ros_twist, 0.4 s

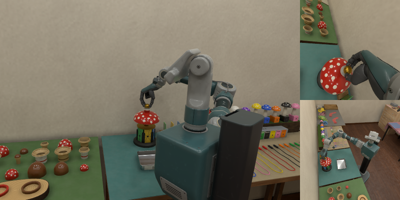R 591 -319 241, 0 -1 -100, 95 31 0, 21, tips 14 26 124, 24 63 125, 5 61 126, -10 42 56, -22 41 51. Base. Camera -314 581 653, 67 -68 -29, -70 -71 5

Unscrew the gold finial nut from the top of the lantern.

twist: {linear: {x: 0.001, y: -0.002, z: 0.001}, angular: {x: 0.00, y: 0.01, z: 1.86}}
gripper: {position: 0.006}
thumb: {thumb_x: 0.000, thumb_y: 0.000, thumb_z: 0.000}
index: {index_x: 0.000, index_y: 0.000, index_z: 0.000}
middle: {middle_x: 0.000, middle_y: 0.000, middle_z: 0.000}
ring: {ring_x: 0.000, ring_y: 0.000, ring_z: 0.000}
little: {little_x: 0.000, little_y: 0.000, little_z: 0.000}
cmd_vel: {linear: {x: 0.000, y: 0.000}, angular: {z: 0.002}}
